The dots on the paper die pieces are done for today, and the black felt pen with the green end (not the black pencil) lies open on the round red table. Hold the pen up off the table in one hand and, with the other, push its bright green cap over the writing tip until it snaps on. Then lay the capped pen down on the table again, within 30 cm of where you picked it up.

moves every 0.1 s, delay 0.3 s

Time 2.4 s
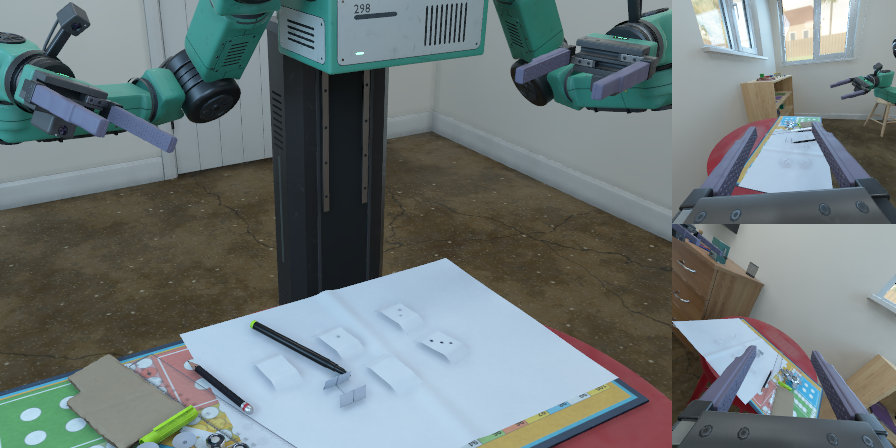C526 R454550414578516440451456425080e453559502 L562541435428507431430499572080e591563542

hold
R500501498501500500500 L498501497501500500500
R500505494502501500500 L495505492502500499500
R500510487504502500500 L490510483504500498500
R500516481507503501500 L485516474506500497500
R500522474510504501500 L480521466508499497500
R501527469512504501500 L477523462510499496460
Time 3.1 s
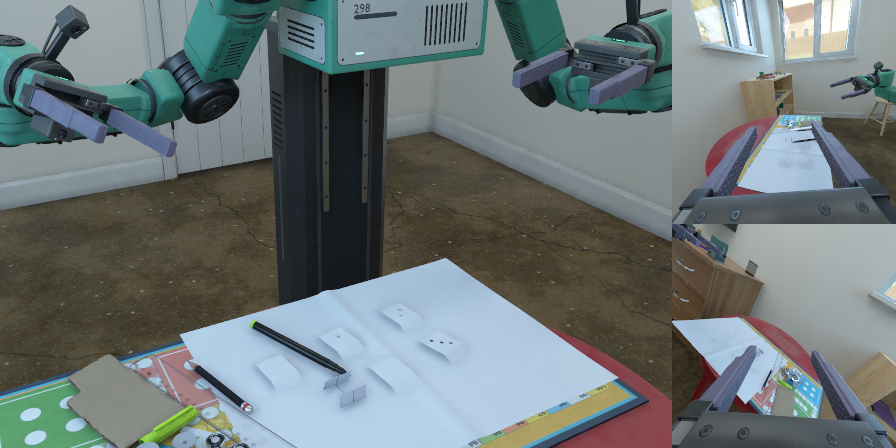C526 R454551412578517439450458424080e452559502 L560543432428509431430498572080e591563540

R504528467513505501500 L473524462511499495460
R507528466514506502487 L470523465511499495460e500503456
R509528467514506502500 L465521471512499495464e495502457
R510527468514506502500 L460520476513499495500e493500458
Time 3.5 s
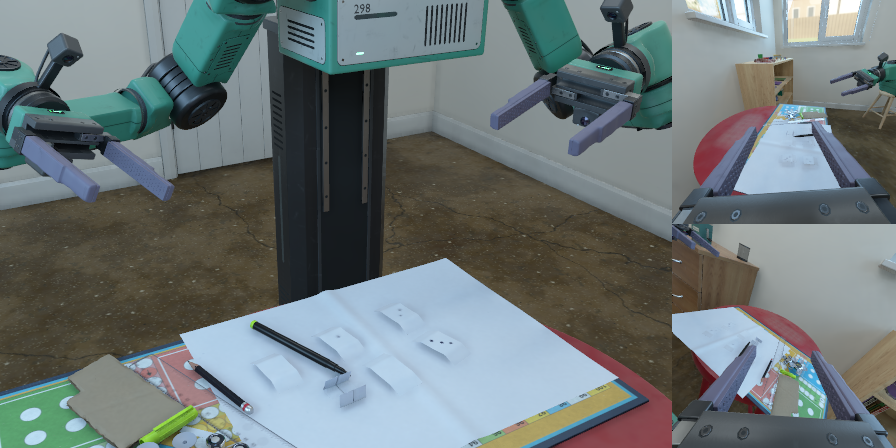C526 R455563398574529439446471421080e447559495 L549553415430524433430492571057e597565522

R511527468514506502500 L457519479513499494500e489498457
R511527468515506502500 L456519480514499494500e484497455
R510528471514506501500 L458519478514499494500e479494454
R509527475511505501500 L459520476513499494500
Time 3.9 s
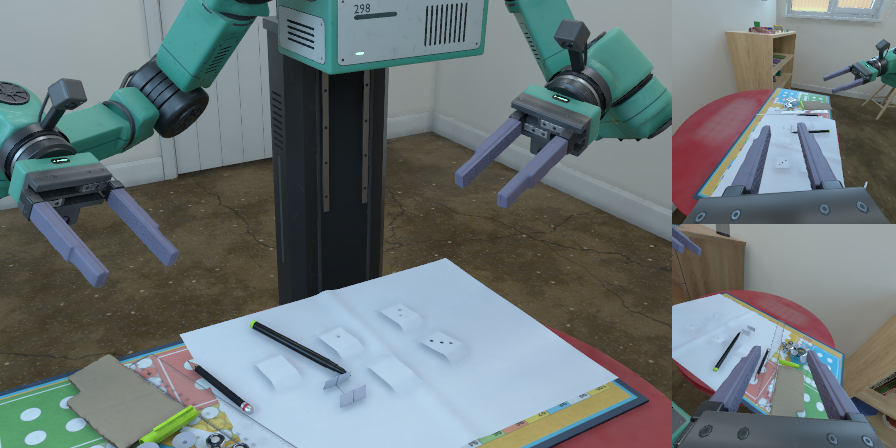C526 R459573385569542441441484421067e443560489 L535561405432538437429485568024e596565509

R508524481508504501500 L463519476512500495500
R506521487505503501500 L467517478511500496500
R504515493 L475513483509499496500
R503509497 L484508490506499497500
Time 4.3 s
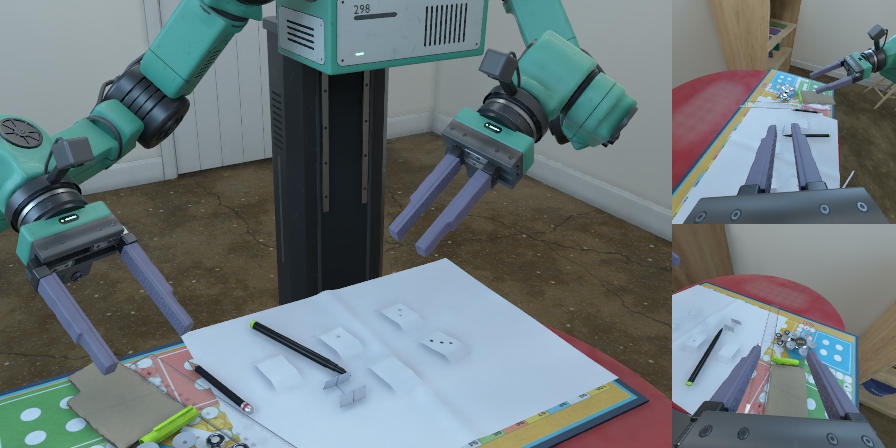C526 R463586373564553445436498423067e439560478 L517570394436555446426478564021e587563489

R502504500 L492504496
hold
hold
R500499501501500500500
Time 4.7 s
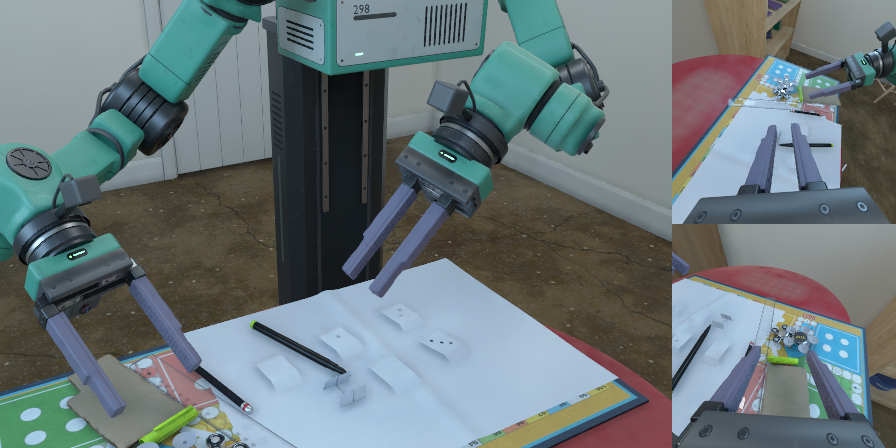C526 R465592370563556445434500425067e439561474 L508576387439564453425474561021e578557477

R500499501
hold
hold
hold
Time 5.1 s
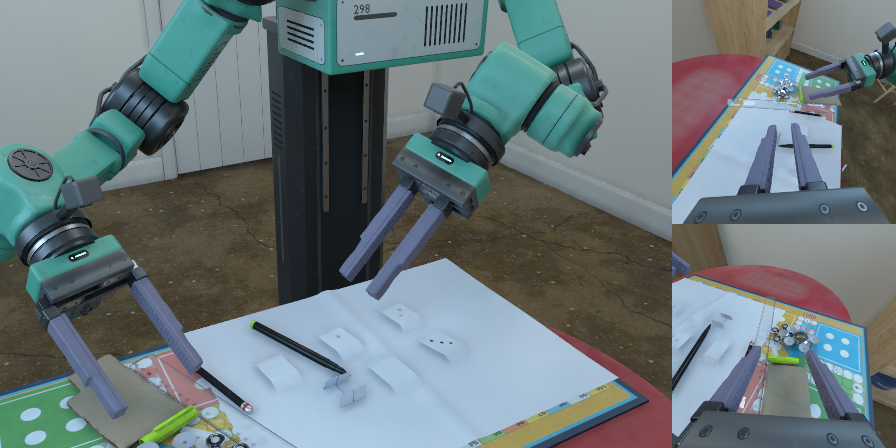C526 R465592370563556446434501425067e439561474 L508576387440564453425474561021e578557476

hold
R500498501 L500498502
R500497502
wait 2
R501500501
R502503500
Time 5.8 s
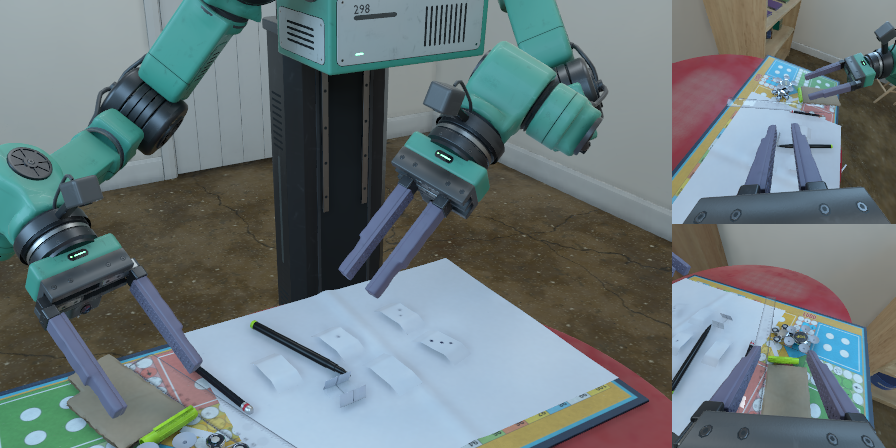C526 R465592370563556446434501425067e439560474 L508576387440564453425474561021e578557476

R503507498
R504512497
R505515496
R504513498
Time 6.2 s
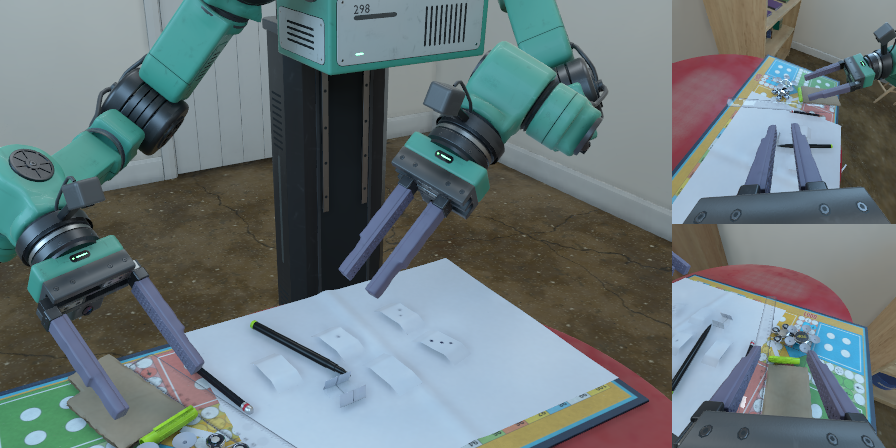C526 R465593370563556446434501425067e439561474 L508576387440564453425474561021e578557476

R502510499
R501506500
R500503501
hold
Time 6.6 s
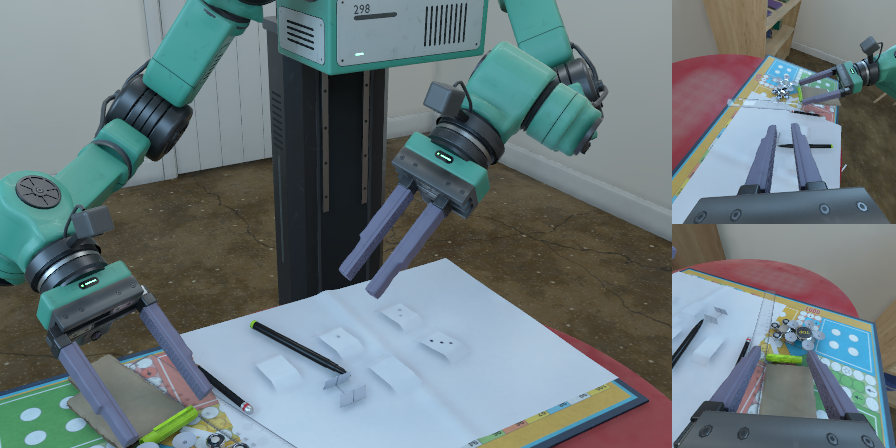C526 R467599368563556446434501425067e441562472 L508576387440564453425474561021e578557476

hold
hold
R501499501499500500460
R501499501499500500460
R500499501500500500460
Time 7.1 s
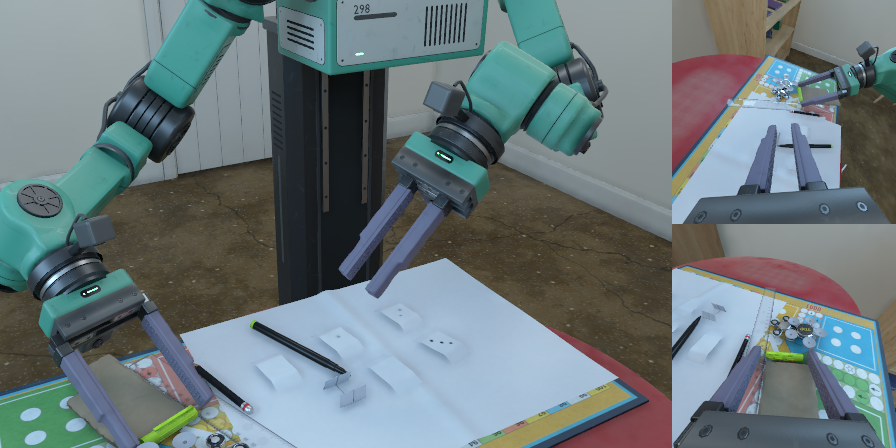C526 R467600368563556446434501425067e441562472 L508576387440564453425474561021e578557476

R500499500500500500490
R500499500500500500490
R500498501500500500490
hold
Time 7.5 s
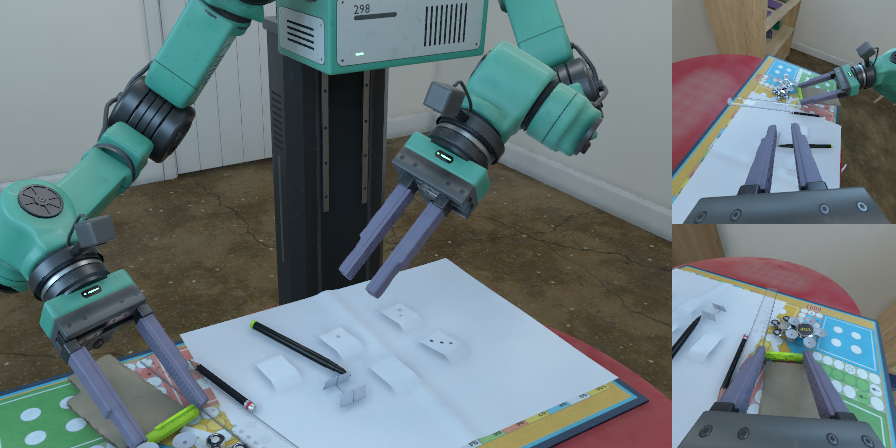C526 R467600368563556446434501425054e442563472 L508576387440564453425474561021e578557476

hold
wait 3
R501496501
R501491501
R502484502499500501500 L500499501
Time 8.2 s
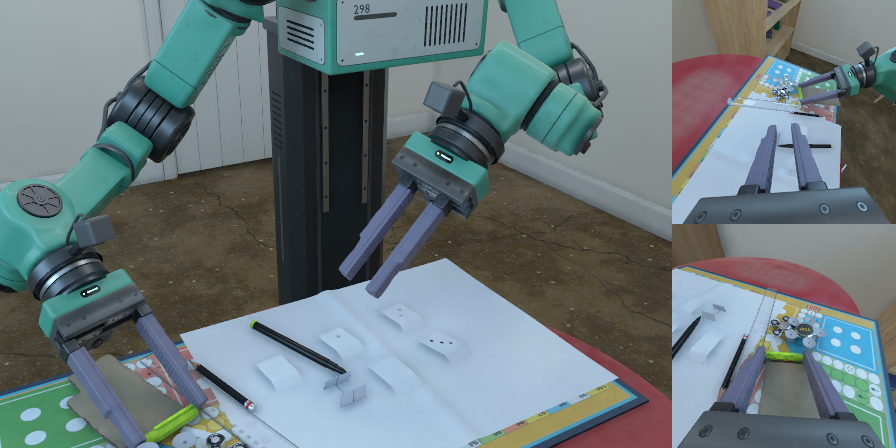C526 R467600368563556446434501425054e441563472 L508576387440564453425474561021e578557476

R505479503499499501500
R514477507497498501500e500500507
R525478511495497502500e505502513 L500499500
R535480515492497503500
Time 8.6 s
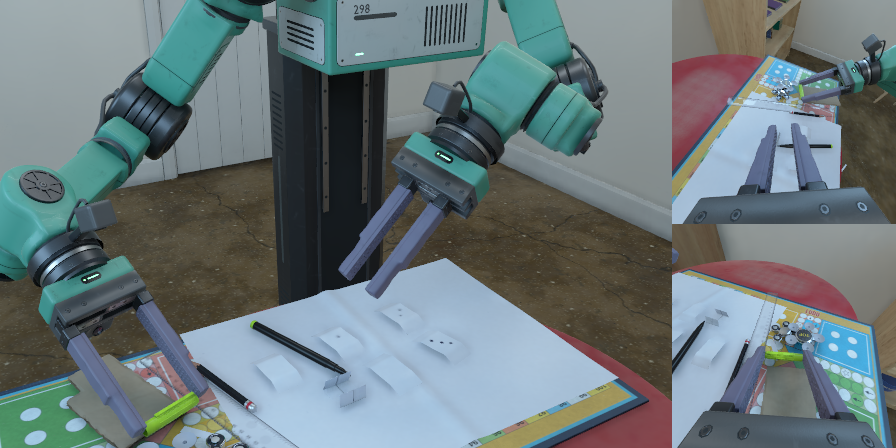C526 R468594369562556445434499424054e440561473 L508576387440564453425474561021e578557476

R543483518491496504500
R547484520490495504500
R546485520490495504500
R542486519491495503500
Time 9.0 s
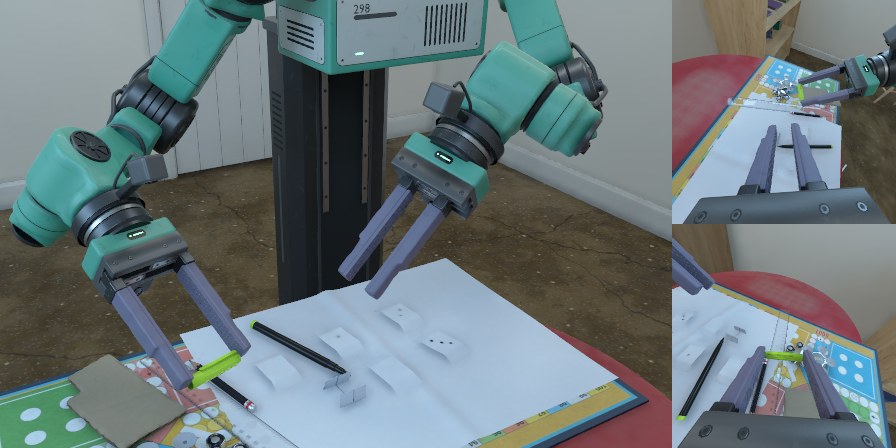C526 R479587373562554443437490423054e442562478 L508576387440564453425474561021e578557476

R536488516492496502500
R526491512494497502500
R516494507e506502504
R507497504499499500500
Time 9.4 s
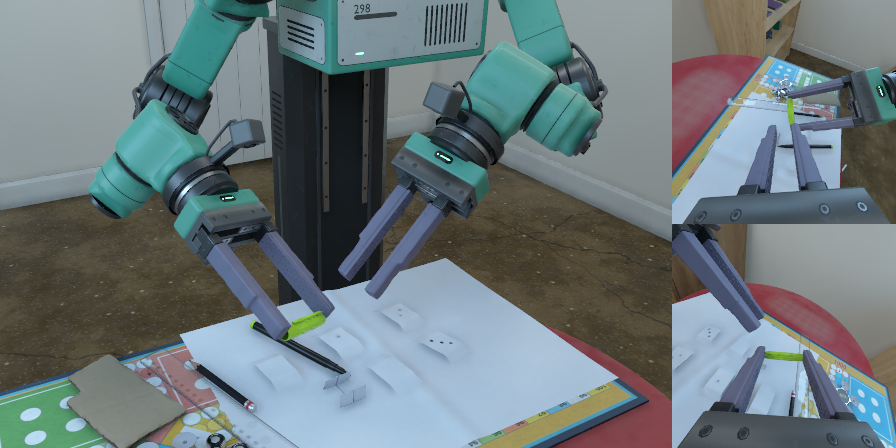C526 R498581381563549440443476421054e445562487 L508576387439564453425474561021e578557476

L500499501
hold
hold
hold
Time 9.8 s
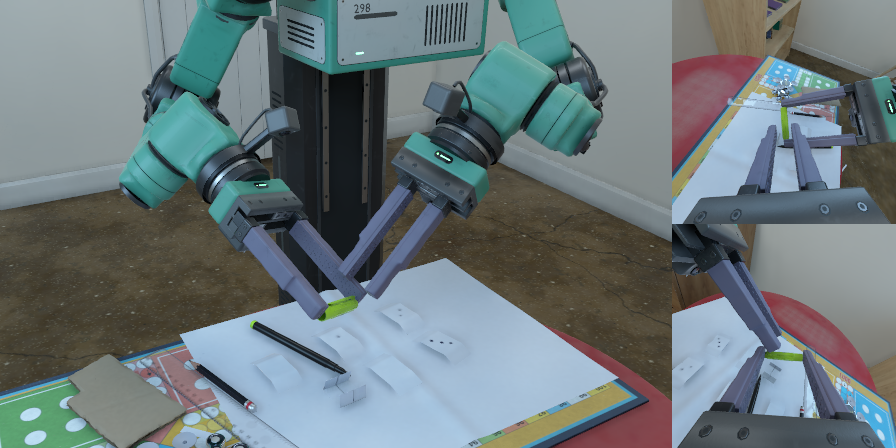C526 R504580384563548439445472421054e448563489 L508576387440564453425474561021e578557476

L499500501498499497500
L497501500496498494500
L495502499494497491500
L493503498493496489500
L493504497494497491500
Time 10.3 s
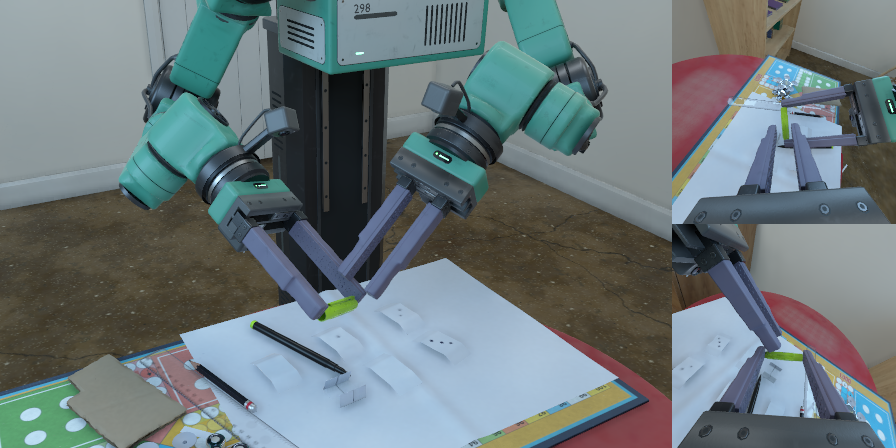C526 R504580384563548439445472421054e448563489 L507576387442565451424478561021e577557476

L493505495496498494500
L494508494
L494508494
L496506495
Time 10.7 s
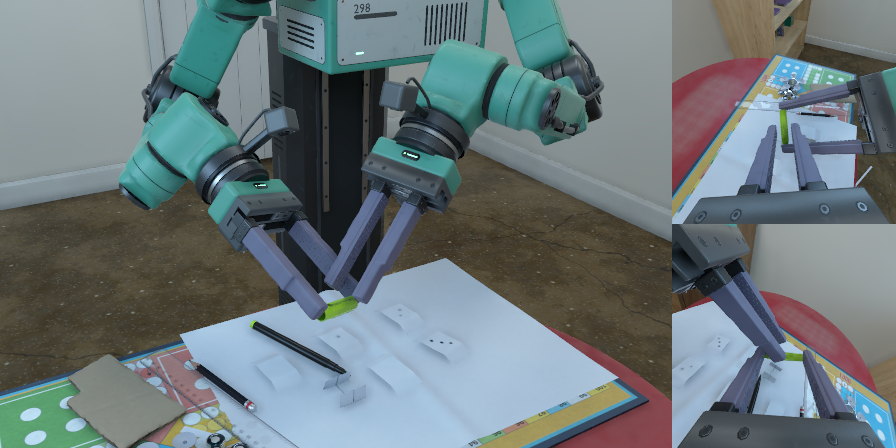C526 R504580384563548439445472421054e448563489 L505577386452567443419492559021e576556475

L498503497
L499501499
hold
hold
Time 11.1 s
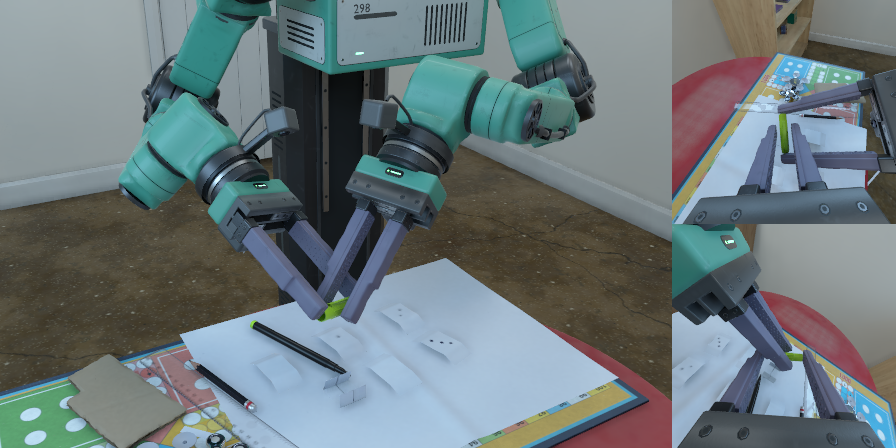C526 R504580384563548439445472421054e448563489 L502581383455568442419495558021e573555473

L501499501500500500479
hold
hold
hold
hold
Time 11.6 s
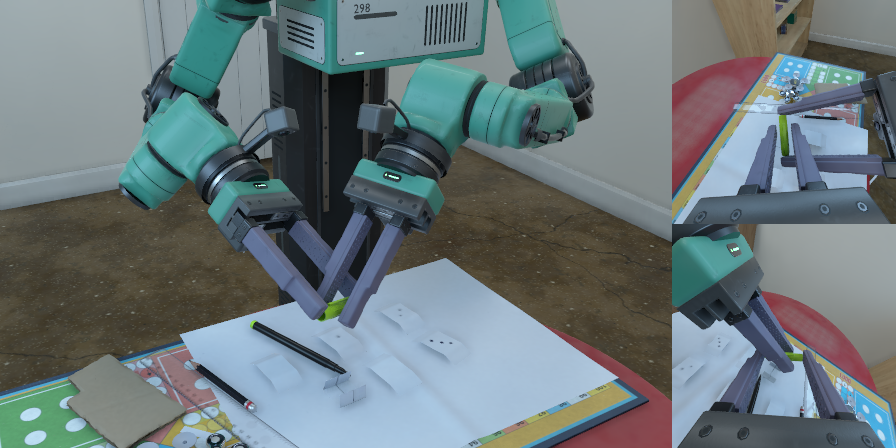C526 R504580384563548439445472421054e448563489 L502581382454568442419495558021e573555473

hold
R500499501500500501513
hold
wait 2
R500499502
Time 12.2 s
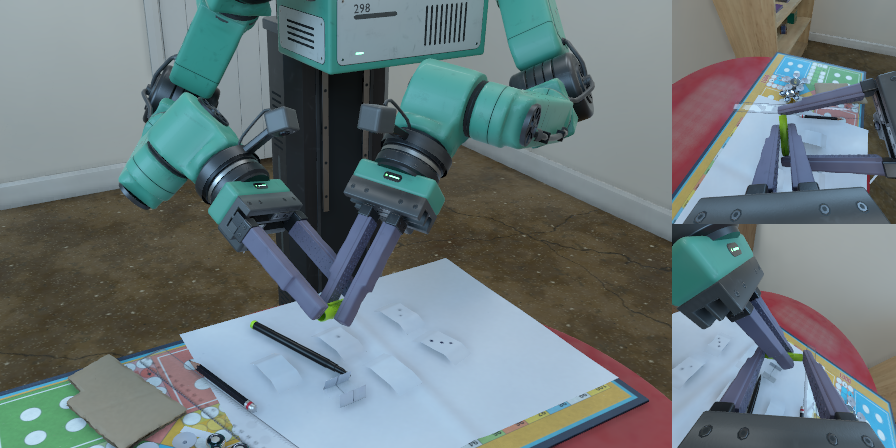C526 R504580384563548439446472421059e448563489 L502581382454568442419495558011e573555473

R499498503
R497497505
R494495507 L500499502499501500500
R491495510501501499500 L501499503498503499500
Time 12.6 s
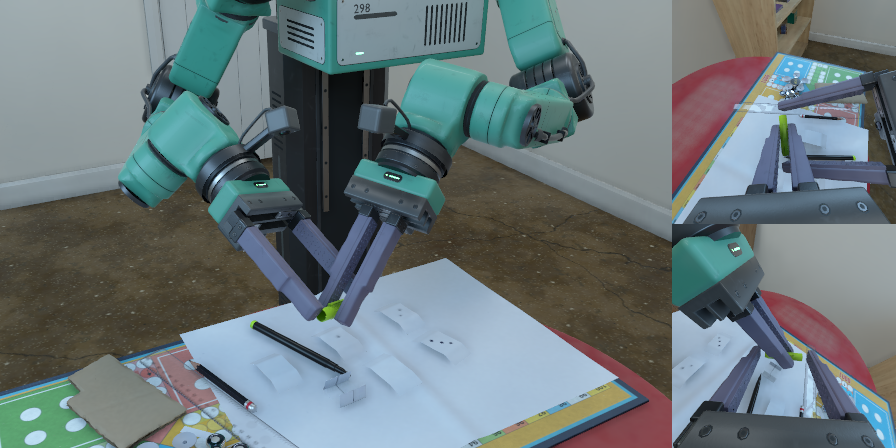C526 R504579384563548439446472421067e448562489 L502582382454568442419495558011e573555473

R490497513503501498500 L502499503497507498500
R488500515505502498500 L503498504495511497500
R488503517506502498500 L505498506494514496500e508502503
R488507518508503497500 L505498507493517496500
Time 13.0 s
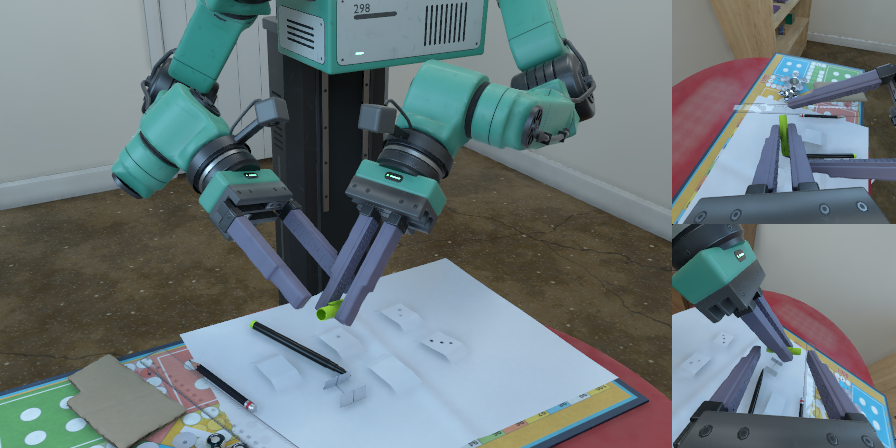C526 R500578388563549440445474421067e447560494 L502581383453567443422497562011e574555473

R488510518510504496500 L505499507493518496500
R488512517510504496460 L506499506492517496500
R490514516509503497460 L505499507492517496500
R493514513508503497460 L505499507492517495500
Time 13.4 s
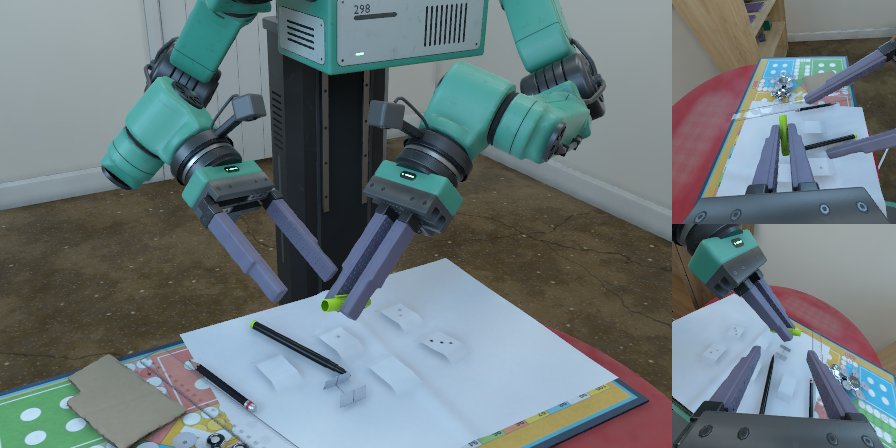C526 R495580394563552442441484421067e447557499 L504581385445565448436507576011e577555474

R495515509506503498462 L505499507493518495500
R498514505504502498500 L506499507493518495500
R500512502 L506499507492517496500
R502509501501500500500 L506499507493516496500
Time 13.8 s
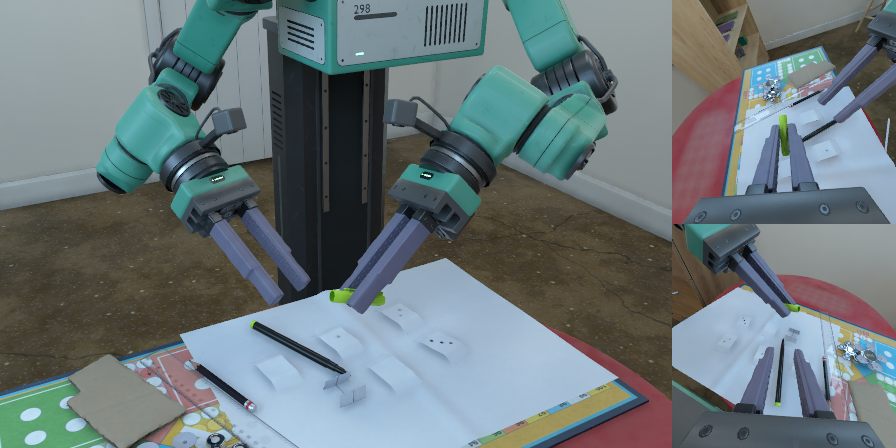C526 R491587400563556446436497423027e448554504 L506581387437564455458521588011e581555475

R501505501 L505499507493515496500
R501502500 L504499506495513497500
L503499504497508498500
L502499502498504499500
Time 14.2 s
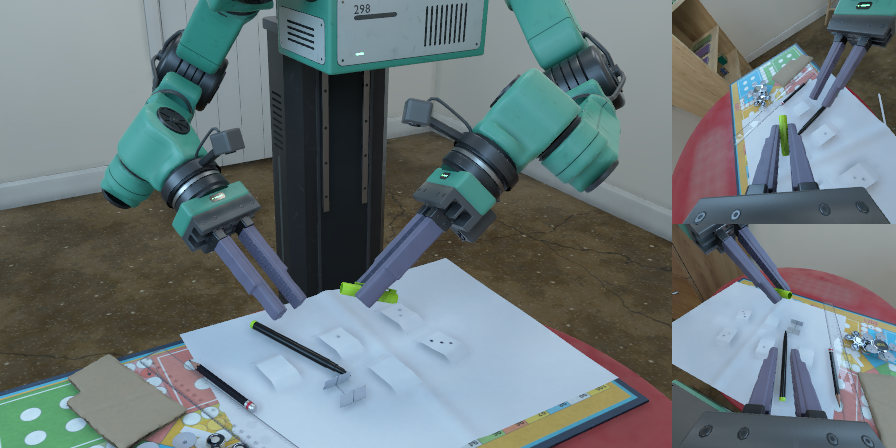C526 R491592401563557447435500424018e449555504 L509581390432564465482532593011e582553474

hold
hold
hold
hold
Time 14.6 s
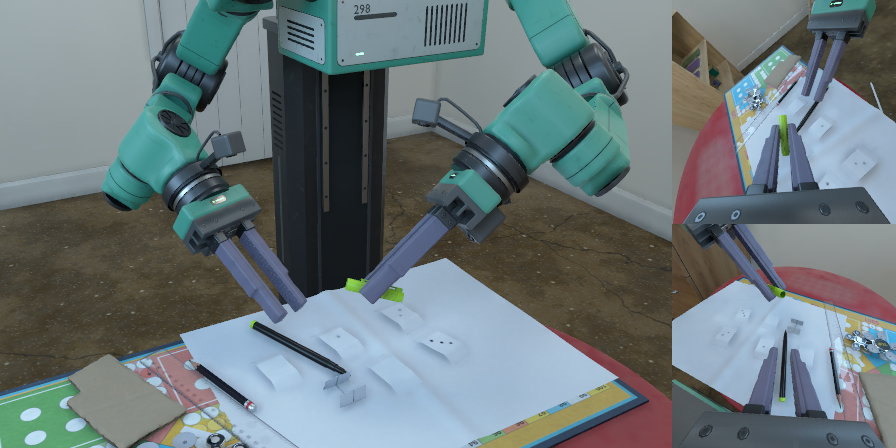C526 R491592400563557447435500424018e449555504 L510581391430564470494537593011e583552473

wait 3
R501504500
R503508498
R504513497
R504515496
R503513497
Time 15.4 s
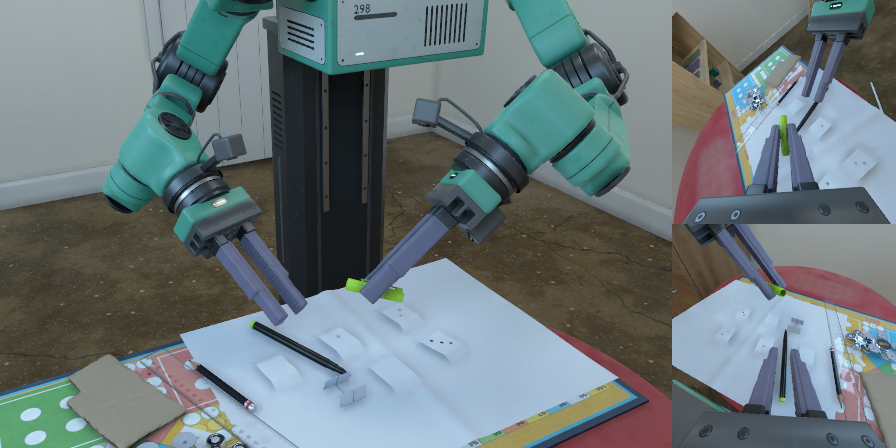C526 R492594400563557447436500424018e449556503 L510581391430564470493537593011e583552473

R502510499
R501507500 L500499502
hold
R500501501
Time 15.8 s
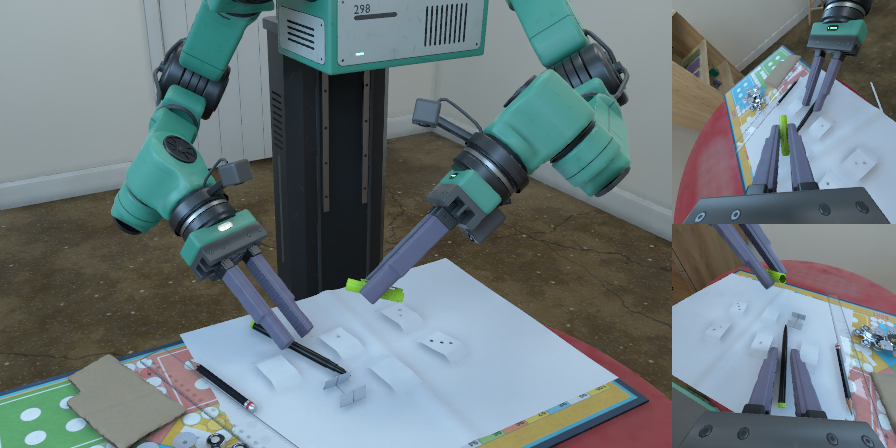C526 R493599399563557447435500424018e450557502 L510581391430564470493537593011e583552473

hold
hold
hold
R500500501
R500500501500500500491
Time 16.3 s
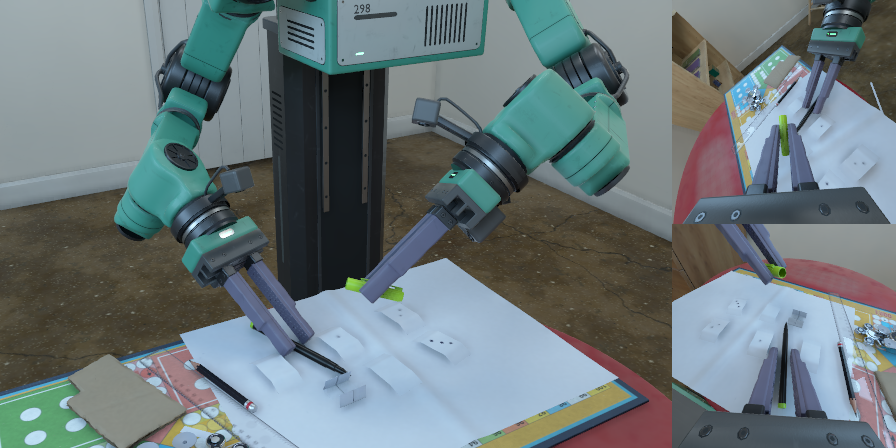C526 R493601398563557447435500424018e451558501 L510581391430564470493537593011e583552474

R500500501500500500491
R500500501500500500491
R500500501500500501494
R500500501501500501495
hold
R500500501500500500500
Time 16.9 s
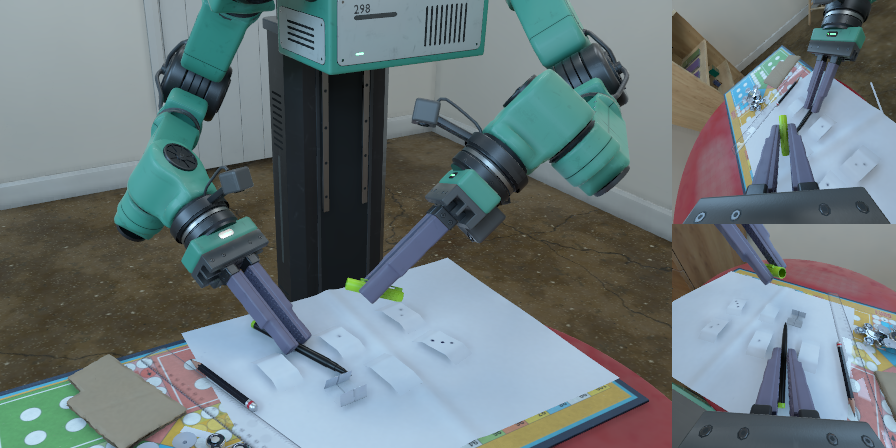C526 R493601398563557447435500424009e451558501 L509581391430564470493537593011e583552474

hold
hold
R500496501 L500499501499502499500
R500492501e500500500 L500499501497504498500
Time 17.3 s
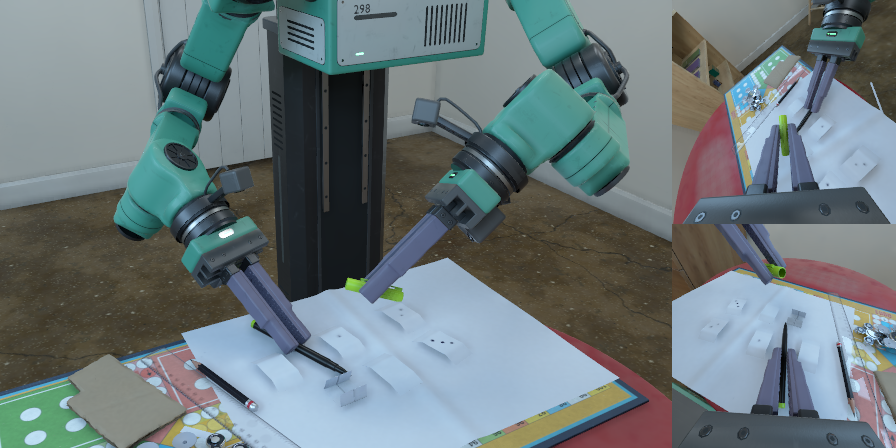C526 R493601398563557447435500424008e451558501 L510581391430564470493537593011e583552474

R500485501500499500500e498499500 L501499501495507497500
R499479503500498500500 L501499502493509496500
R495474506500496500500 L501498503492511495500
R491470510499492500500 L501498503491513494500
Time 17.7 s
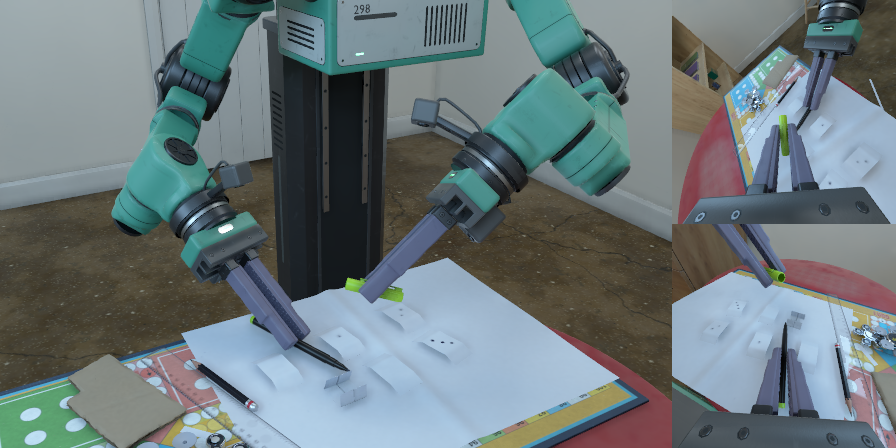C526 R493599398563558447435500424008e450558502 L509581391430565471498539592011e583552473

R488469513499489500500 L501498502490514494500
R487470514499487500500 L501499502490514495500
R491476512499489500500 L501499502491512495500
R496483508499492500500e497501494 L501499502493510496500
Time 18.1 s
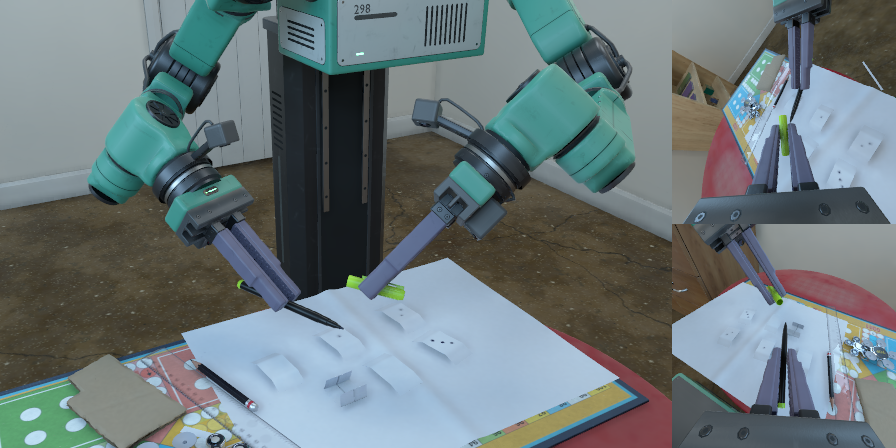C526 R489586402567558454444499417009e444554501 L510581392430567475520551584011e583550471

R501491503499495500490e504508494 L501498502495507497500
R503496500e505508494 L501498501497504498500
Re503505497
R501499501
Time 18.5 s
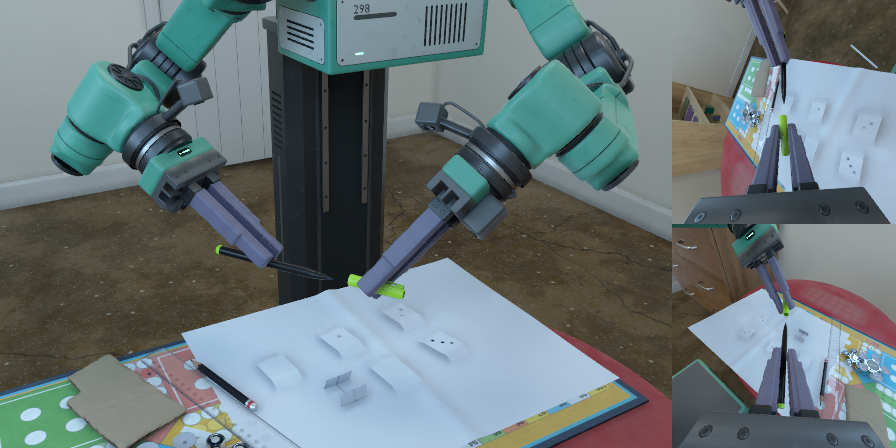C526 R487578405573557462454498411009e441552500 L510581392431569479534557574011e582548470

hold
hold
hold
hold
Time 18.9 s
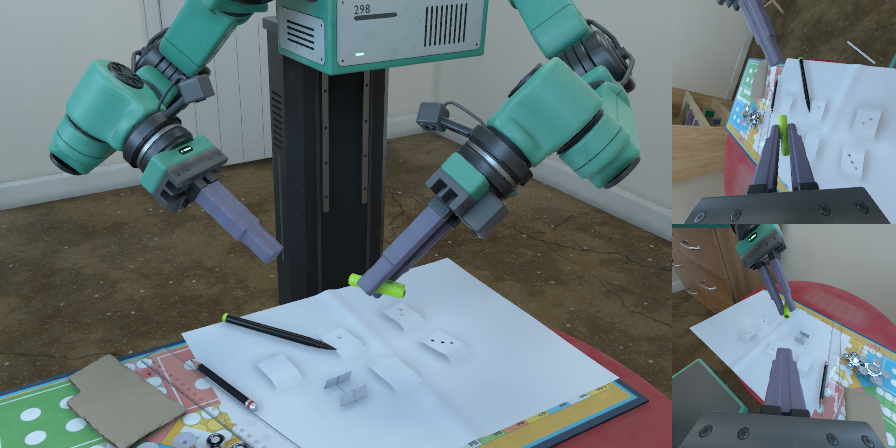C526 R487578405573557462455498411000e443554499 L510580392431570479537558573011e582548469

R499503501
R498508502500500500518
R497515503500499500500
R496521504501499500500
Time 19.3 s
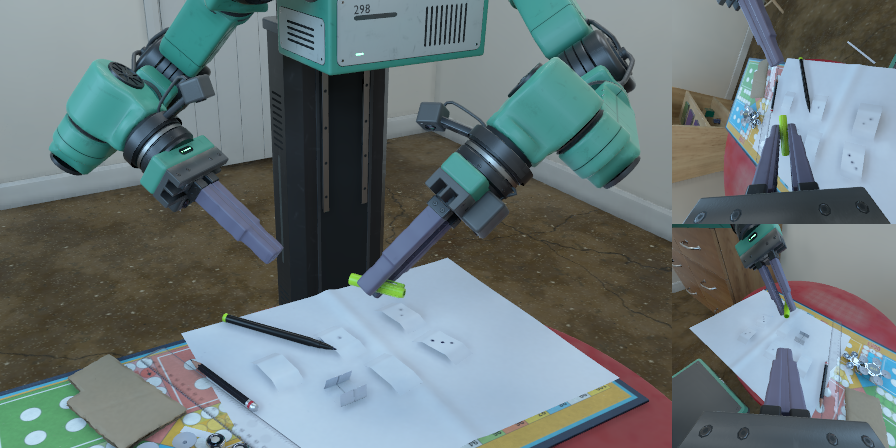C526 R487578405573557462455498411000e443554499 L510580392431570479537558573011e582548469

R496524504501499500500
R496523504501499500500
R497517503
R497510502500499500500
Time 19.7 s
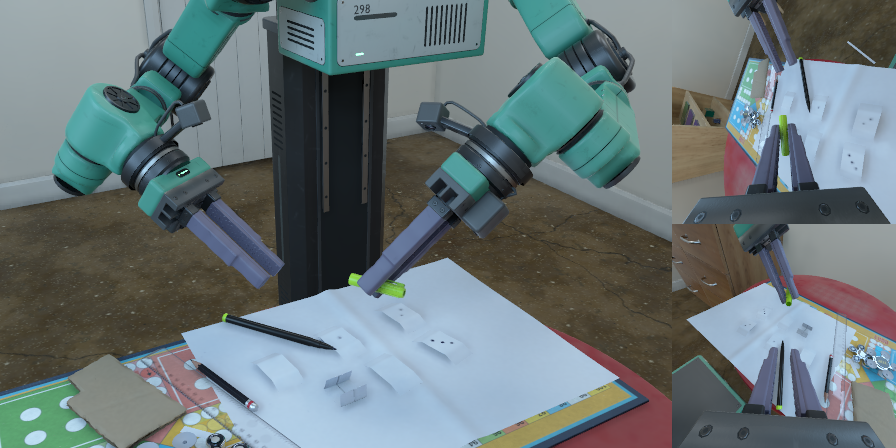C526 R486586406573557464456499410018e444555499 L510580392431570479537558573011e582548469

hold
hold
R501499501
hold
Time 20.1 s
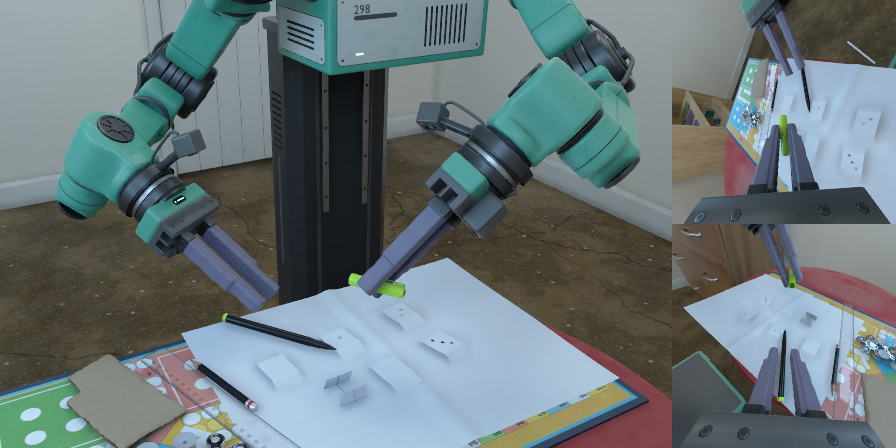C526 R484593407574557465458500409018e445556499 L510580392431570479537558573011e582548469

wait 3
R502503500
R504507499
R505511498
R506514498
